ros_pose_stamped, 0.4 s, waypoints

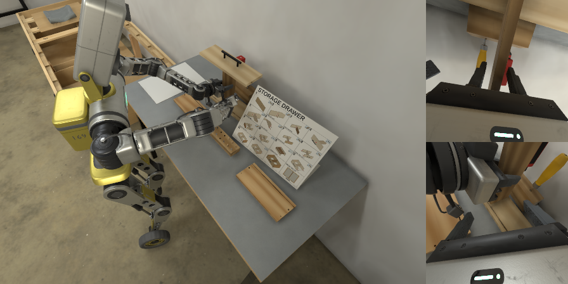R 561 165 121, 28 80 -53, 90 -4 43, 110. L 606 269 138, 88 40 -25, -42 91 0, 45. Base. Camera 239 -709 1001, 17 57 -80, 96 -28 0
right_pose: {position: {x: 0.5612, y: 0.1652, z: 0.1214}, orientation: {x: -0.556, y: -0.673, z: -0.457, w: 0.168}}
right_gripper: {position: 0.1100}
left_pose: {position: {x: 0.6064, y: 0.2692, z: 0.1385}, orientation: {x: -0.170, y: 0.774, z: 0.129, w: 0.597}}
left_gripper: {position: 0.0448}
base: {forward: 0.0000, left: 0.0000, turn_left: 0.000}

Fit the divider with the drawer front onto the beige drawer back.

right_pose: {position: {x: 0.5611, y: 0.1652, z: 0.1213}, orientation: {x: -0.557, y: -0.673, z: -0.457, w: 0.168}}
left_pose: {position: {x: 0.5332, y: 0.2472, z: 0.1717}, orientation: {x: -0.242, y: 0.776, z: 0.038, w: 0.581}}
left_gripper: {position: 0.0048}
base: {forward: -0.0001, left: 0.0000, turn_left: 0.000}
